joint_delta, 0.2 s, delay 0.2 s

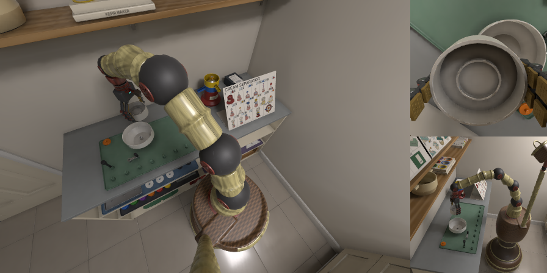R joints -7 22 20 70 0 67 -24, 694 86 213, 0 0 -100, -52 86 1, 110. Torso joints 139. Base. Camera 31 147 816, 40 -35 -85, -66 -75 0

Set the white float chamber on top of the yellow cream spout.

R588480496510495516415490
